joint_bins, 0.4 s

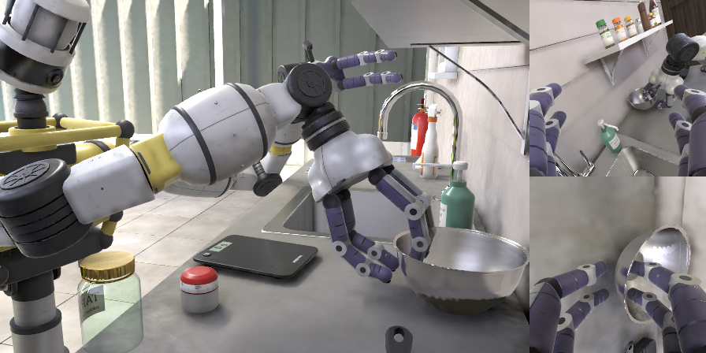R joints 98 -8 -67 53 -125 90 -131, 955 140 64, 55 6 -83, 83 9 56, 35, tips 29 -30 234, 29 30 234, -29 30 234, -29 -29 234. L joints 48 68 1 118 -91 56 -106, 709 472 349, 84 -55 -7, -52 -75 -40, 202, tips 29 117 235, 29 -117 234, -29 -117 234, -29 117 234. Torso joints 400. Camera 1205 -643 372, -55 81 -20, 83 56 -1

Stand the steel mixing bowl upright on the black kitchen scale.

128 128 128 128 128 128 128 35 128 131 128 128 125 128 128 125 128 128 132 128 128 128 128 128 128 128 128 255 128 128 128 128 128 128 128 128 128 128 128 128 128
